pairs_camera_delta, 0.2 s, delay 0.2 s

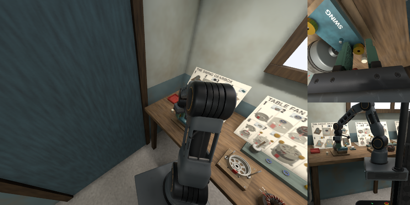R 187 90 732, 0 74 67, -96 18 -20, 29. Base. Camera 650, 0 -74 -68

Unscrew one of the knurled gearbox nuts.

position x=+0 y=+0 z=+0 rotation rx=+0.0 ry=-0.1 rz=-0.1 grip=-27 | base forward=+0 left=+0 turn_left=+0.0
